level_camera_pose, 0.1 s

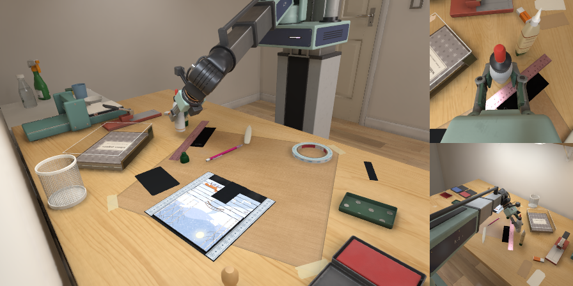R -135 302 838, -45 65 61, 80 0 60, 34. Camera 382, -2 44 90, 100 5 0
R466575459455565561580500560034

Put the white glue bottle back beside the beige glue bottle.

R465576462456565562581500558031
